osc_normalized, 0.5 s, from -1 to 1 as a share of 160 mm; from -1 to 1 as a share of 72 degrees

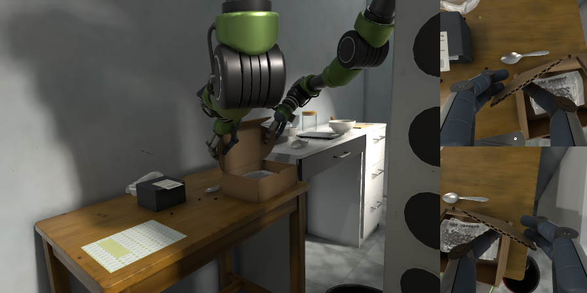R 672 -210 160, 38 33 -86, 55 -83 -7, 25, tips 0 -22 147, 12 18 146, -12 22 148. L 573 50 159, 51 1 -86, 14 -99 7, 16, tips 0 16 144, 12 -15 145, -12 -21 147. Base. Camera -295 456 351, 89 -42 -18, -43 -90 -6

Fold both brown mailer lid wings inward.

[-0.064, 0.016, 0.015, 0.107, 0.109, -0.159, 0.86, 0.000, 0.013, -0.014, 0.000, 0.000, 0.000, 0.000, -0.025, -0.007, -0.037, -0.057, 0.013, -0.154, 0.010, 0.159, 0.79, 0.000, 0.024, 0.018, 0.000, -0.014, 0.001, 0.000, -0.022, 0.010, 0.000, 0.000, 0.000]
